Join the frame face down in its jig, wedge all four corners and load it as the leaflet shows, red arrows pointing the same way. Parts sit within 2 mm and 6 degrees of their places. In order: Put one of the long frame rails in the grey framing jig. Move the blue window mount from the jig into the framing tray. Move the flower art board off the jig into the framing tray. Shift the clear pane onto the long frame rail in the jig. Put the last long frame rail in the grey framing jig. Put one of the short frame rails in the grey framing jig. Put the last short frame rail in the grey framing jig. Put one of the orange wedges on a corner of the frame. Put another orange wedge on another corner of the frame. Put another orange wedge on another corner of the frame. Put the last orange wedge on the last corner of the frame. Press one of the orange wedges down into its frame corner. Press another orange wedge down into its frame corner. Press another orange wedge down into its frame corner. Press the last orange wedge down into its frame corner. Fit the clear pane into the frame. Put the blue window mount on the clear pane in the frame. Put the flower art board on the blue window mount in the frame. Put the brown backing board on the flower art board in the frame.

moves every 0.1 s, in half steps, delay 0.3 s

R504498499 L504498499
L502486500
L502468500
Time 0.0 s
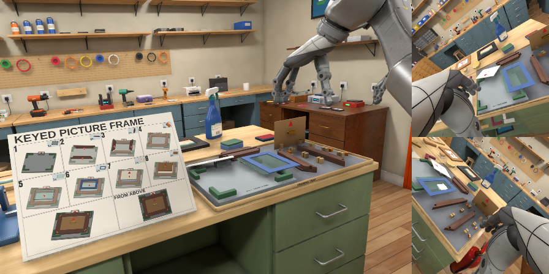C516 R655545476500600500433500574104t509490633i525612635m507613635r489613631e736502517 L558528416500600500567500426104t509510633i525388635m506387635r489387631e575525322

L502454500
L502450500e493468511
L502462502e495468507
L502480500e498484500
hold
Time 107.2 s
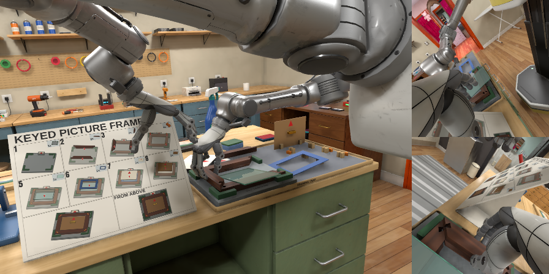C516 R497589455503600500410502456024t515530634i526570635m507570635r489547560e604532485 L471552415500600500410500457104t507524626i525374626m507373626r489373623e452470326

R502506498t500529489
R504504499t499529489
Rt499529489
Rt499529489
Rt499529489
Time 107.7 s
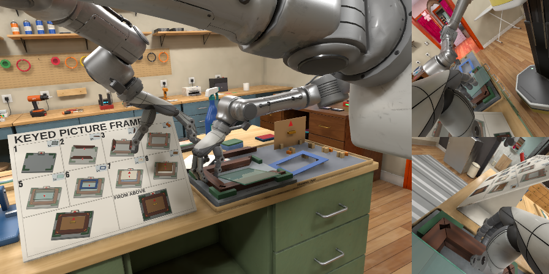C516 R497592454503600500410502456024t515530634i526570635m507570635r489547560e603533484 L471552415500600500410500457104t507524626i525374626m507373626r488373623e452470326

Rt499529489
Rt499524492i498488496m500489495
Rt499509498i499495499m500496499
Rt500499500i500501500m499500500
Rm499501500
Ri500501500m500501500
R502500500t500500499i500501500m500501500
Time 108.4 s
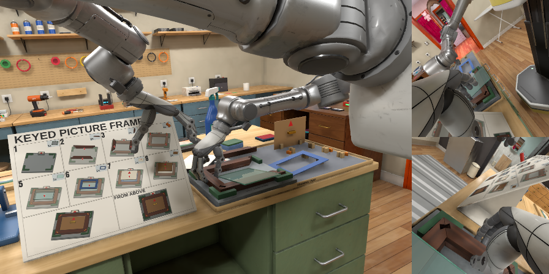C516 R497592454502600500410502456026t515528634i525571635m507570635r489547560e604533484 L471552415500600500410500457104t507524626i525374626m507373626r489373623e452470326

Rt500498500i500502500m500502500
Rt499495500i500506500m500506500r500499503
Ri500505500r500499505
Rt500498500r500499506
Rr500499506
Rr500498505
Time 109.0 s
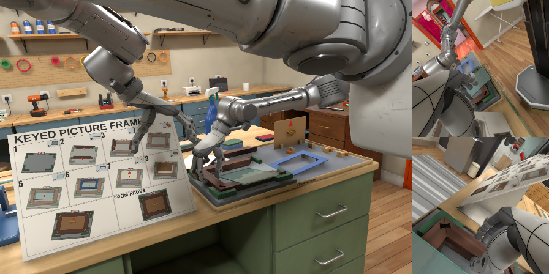C516 R497592455503600500410502456035t514524634i526576635m507576635r489546562e603533484 L471552415500600500410500457104t507524626i525374626m507373626r489373623e452470326

Rr500498504
hold
hold
R504476497t499497500i500503500m500503500r500500501
R504452501
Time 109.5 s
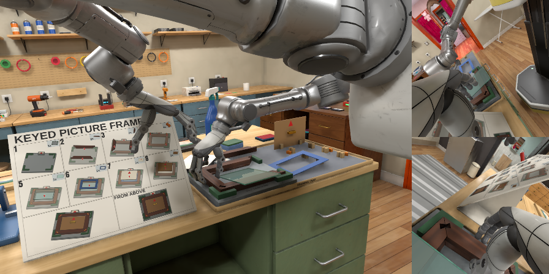C516 R497592455503600500410502456038t514523634i526578635m507578635r489544570e603533484 L471552415500600500410500457104t507524626i525374626m507373626r488373623e452470326

R508438515500510502500i500503500
R517444532500520502500
R523466549500528500500
R525488561500534500500 L504498499
R527504565500538500500
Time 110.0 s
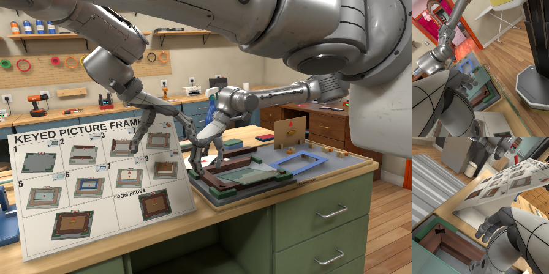C516 R498582458502600500407502462044t514521634i526581635m507581635r489544571e606529488 L471552414500600500410500457104t507524626i525374626m507373626r489373623e452470326

R527506563500538500500
R527504563500536500500
R527504563502536500500
R527504565502538502500
R527504563502538502500
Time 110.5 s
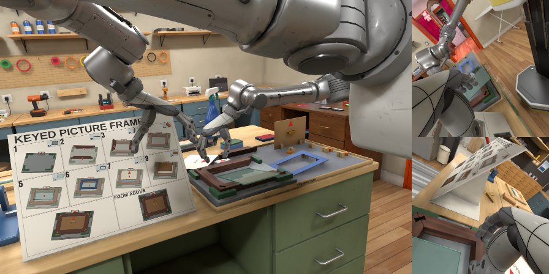C516 R504581474502600499400502494044t514521634i526581635m507581635r489544571e616532490 L471552415500600500410500457104t507524626i525374626m507373626r488373623e452470326

R527504565502538500500
R527506563502538500500
R527504563502536500500e516508502
R527504563502536500500e514506502
R527504563500538500500e510506499
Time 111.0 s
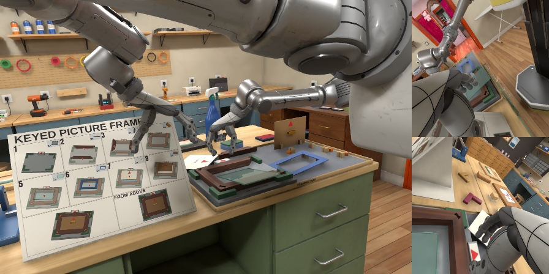C516 R511583491501600499404501528044t514521634i526581635m507581635r489544571e623536491 L471552415500600500410500457104t507524626i525374626m507373626r488373623e452470326

R527504563500538502500
R527504563502536502500
R527504563502536500500
R527504563502538500500
R527504563502538500500
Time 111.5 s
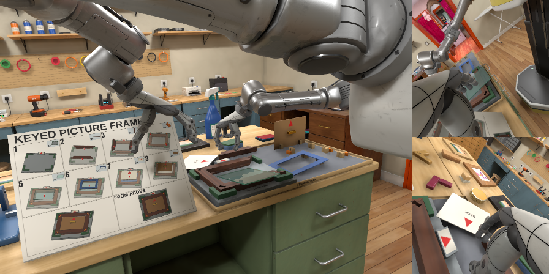C516 R517584508500600499419501558044t514521634i526581635m507581635r489544571e627538490 L471552415500600500410500457104t507524626i525374626m507373626r488373623e452470326

R527504563502538500500
R527504563502536500500
R527504561502536500500
R524502555502532500500
R517500532502520500500e488494502
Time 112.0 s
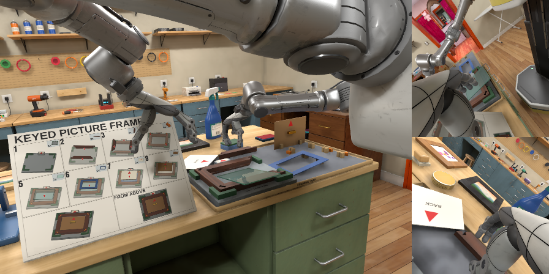C516 R524586525500600499443501582044t514521634i526581635m507581635r489544571e626540489 L471552414500600500410500457104t507524626i525374626m507373626r489373623e452470326

R508498511
hold
hold
R502510498
R502524498
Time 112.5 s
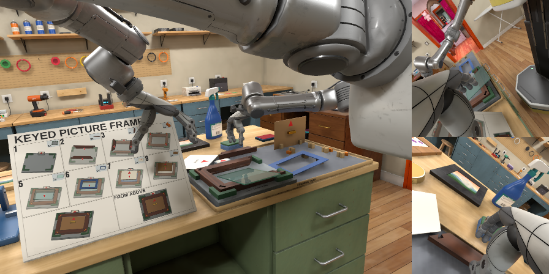C516 R527586533500600500456500590044t514521634i526581635m507581635r489544571e625539489 L471552414500600500410500457104t507524626i525374626m507373626r489373623e453471326

R502532498
R502530498500500502500
R502528500
R504524499
R504514499
hold
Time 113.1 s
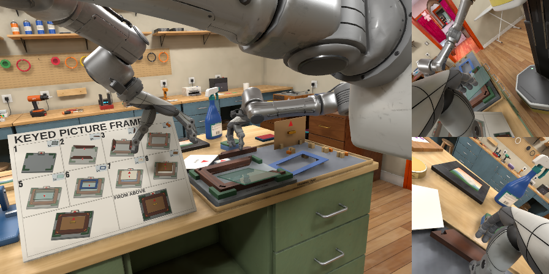C516 R526593533500600500456500590044t514521634i526581635m507581635r489544571e625543487 L471552415500600500410500457104t507524626i525374626m507373626r488373623e453471326

hold
Rt500501500i500499500m500499500
Rt501505500i500495500m500495500
hold
Ri500495500m500495500
Rt500503501i500495500m500496500
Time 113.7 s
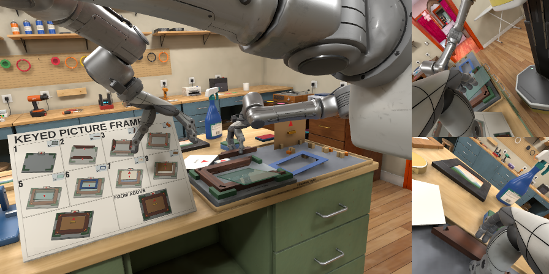C516 R526596533500600500456500590041t514522634i526580635m507579635r489544571e625544487 L471552414500600500410500457104t507524626i525374626m507373626r488373623e453471326

Ri500495500m500496500
Rt500503500i500495500m500496500
Rt501505500i500495500m500496500
Rt501505500i500495500m500495500
Rt500505499i500497499m500498499
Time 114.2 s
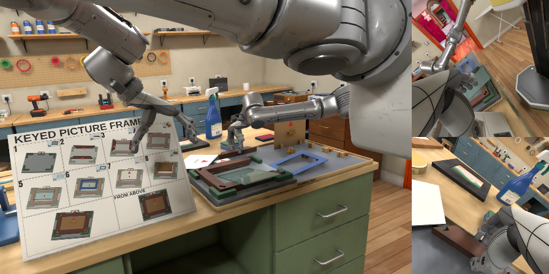C516 R526596533500600500456500590029t515527634i526572635m507572635r489544571e625544487 L471552414500600500410500457104t507524626i525374626m507373626r488373623e453471326

Rt501517495i499493497m500493497r500500498
Rt503528490i498488496m499488495r500500497
Rt503531488i498485495m499486494r500500497
Rt503530489i498484495m499485494r500500497
Rt503529490r500500497
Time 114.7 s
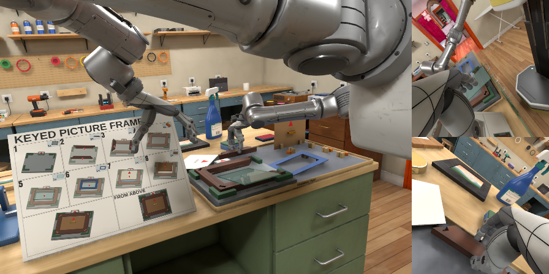C516 R526596533500600500456500590025t515530634i526571635m507571635r489544570e625544487 L471552415500600500410500457104t507524626i525374626m507373626r488373623e453471326

Rt503529490r500500497
Rt503530489i497484495r500501497
R502494498t503530489r500501497
R502478498t503530489r500501497
R504460497t503530489r500501497
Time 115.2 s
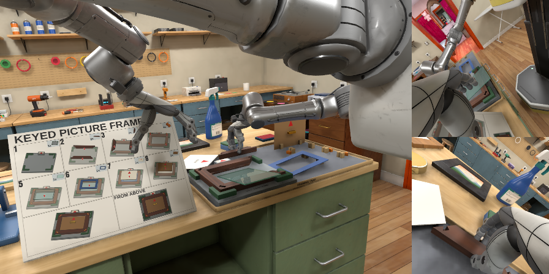C516 R526596533500600500456500590024t515530634i526570635m507570635r489544565e625544487 L471552415500600500410500457104t507524626i525374626m507373626r488373623e453471326

R507442491500494500500t503530489e508472517
R509436480500484500500t503530489r500501498e519470522
R514450468500474500500t503530489r500501499e531478518
R518474457500468500500t502530489
R520488453500464500500t502530489
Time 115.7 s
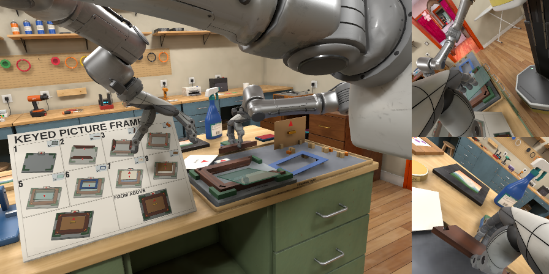C516 R527586531500600500452500588024t515530634i526570635m506570635r489546561e627539490 L471552415500600500410500457104t507524626i525374626m507373626r488373623e452470326

R520494453498462500500t502530489
R518494455498462498500t502530489
R518492455498462500500t502530489
R518492453500462500500t502530489
R520494453500462500500t502530489
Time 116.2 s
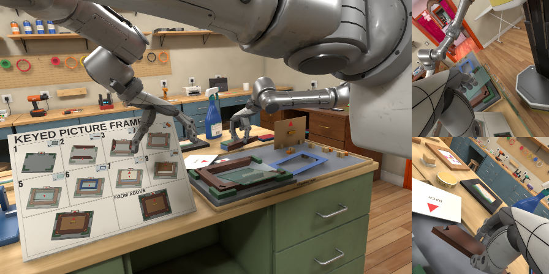C516 R531582520500600501427500568024t515530634i526570635m506570635r489546560e638538492 L471552415500600500410500457104t507524626i525374626m507373626r489373623e452470326

R520494453498464500500t502530489
R518494453498464500500t502530489
R518494453498462500500t502530489e524476511
R518492455498462500500t502530489
R518492455498464500500t502530489
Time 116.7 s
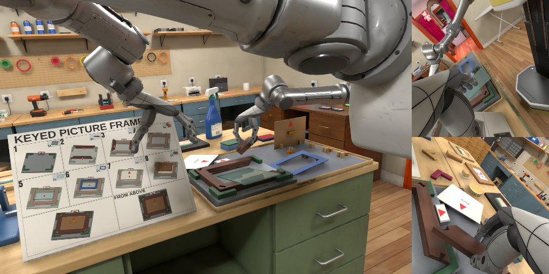C516 R535580508500600501409499541024t515530634i526570635m506570635r489546560e647535494 L471552414500600500410500457104t507524626i525374626m507373626r489373623e452470326

R518492453498464500500t502530489
R520492453498462500500t502530489
R520492455500462498500t502530489
R518494455500464498500t501530489
R518494453498464500500t501530489
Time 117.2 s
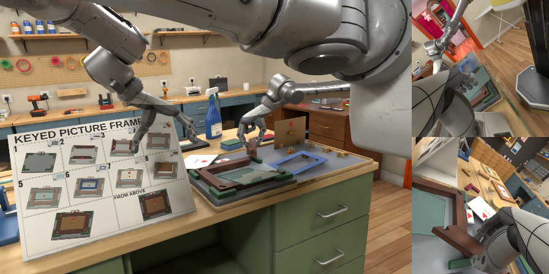C516 R539579496500600500400500508024t515530634i526570635m506570635r489546560e653529496 L471552415500600500410500457104t507524626i525374626m507373626r489373623e452471326

R518492453498462500500t501530489
R518492455498462500500t501530489
R518494455500464500500t501530489
R516502455500466500500t501530489
R512522468498476498500t501530489
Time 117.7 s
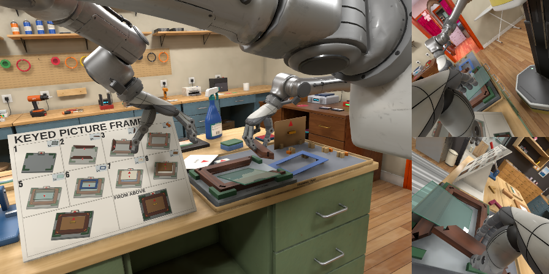C516 R543578484500600500403500474024t515530634i526570635m506570635r489546560e655523498 L471552415500600500410500457104t507524626i525374626m507373626r489373623e452471326

R508536483498488498500t501530489
R505528495500496500500t501530489
R504510499t501530489
R502498500500500500500t501530489
Rt501530489
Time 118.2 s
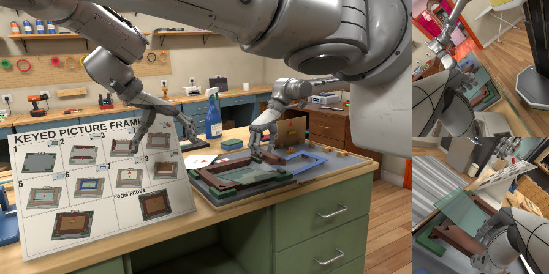C516 R545583477500600500410500457024t515530634i526570635m506570635r489546560e654524498 L471552415500600500410500457104t507524626i525374626m507373626r488373623e452471326

R502498500t501530489
Rt501530489
R502504500t501530489
R502508500500498498500t500530489
R502510498t500530489
R502508498500498498500t500530489
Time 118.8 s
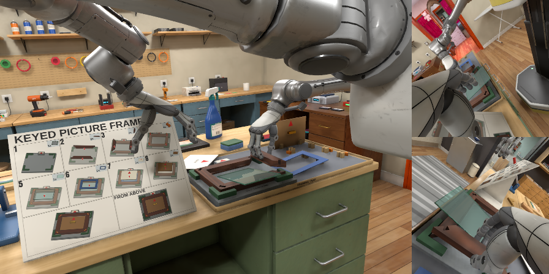C516 R545583477500600500410500457024t515530634i526570635m506570635r489546560e654525498 L471552414500600500410500457104t507524626i525374626m507373626r489373623e452471326

R502510498500498498500t500530489
R502508498t500530489
R500508498t500530489
R498506498t500530489
R497504496t500530489
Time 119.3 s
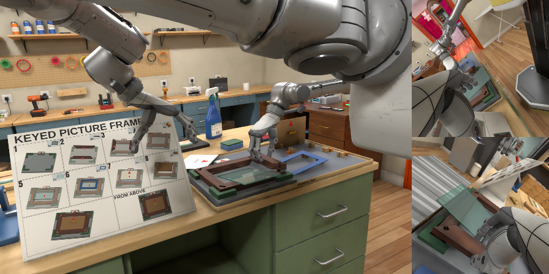C516 R545586477503600500410502456024t515530634i526570635m506570635r489546560e652526498 L471552414500600500410500457104t507524626i525374626m507373626r488373623e452471326

R500504498t500530489
R502508498t500530489
R502510498t500530489
R502510500t500530489
R502510500t500530489
